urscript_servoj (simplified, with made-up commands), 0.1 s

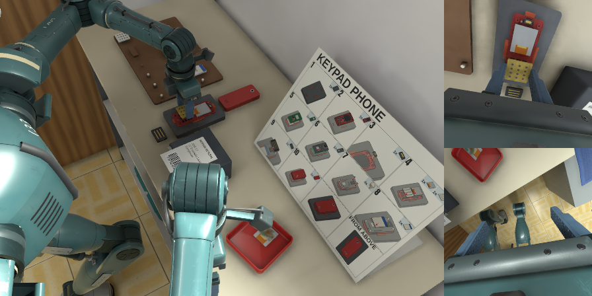R joints 94 45 -63 115 -74 115 -106, 375 -182 220, 0 0 -100, 0 -100 0, 110. L joints 83 66 -83 114 88 -92 65, 409 296 55, 0 0 -100, 29 -96 0, 41. Torso joints 256. Base. Camera 348 -430 841, 13 58 -80, 98 -21 0
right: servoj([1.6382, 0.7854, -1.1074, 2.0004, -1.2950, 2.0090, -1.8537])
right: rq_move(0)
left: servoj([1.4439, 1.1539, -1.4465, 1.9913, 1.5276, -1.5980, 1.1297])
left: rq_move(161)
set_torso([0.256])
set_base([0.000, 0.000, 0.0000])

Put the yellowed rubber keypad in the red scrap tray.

left: servoj([1.4908, 1.1356, -1.4099, 1.9892, 1.5755, -1.6643, 1.1472])
left: rq_move(191)
